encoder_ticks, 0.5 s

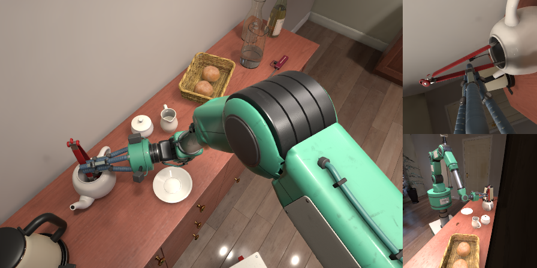R joints -4 7 67 81 105 78 -89, 673 325 188, 25 96 -7, 37 -17 -91, 9. Torso joints 158. Camera 210 218 930, 47 -30 -83, -46 -89 6
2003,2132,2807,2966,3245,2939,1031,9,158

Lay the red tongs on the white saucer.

2002,2063,2777,3009,3237,2927,1082,7,158
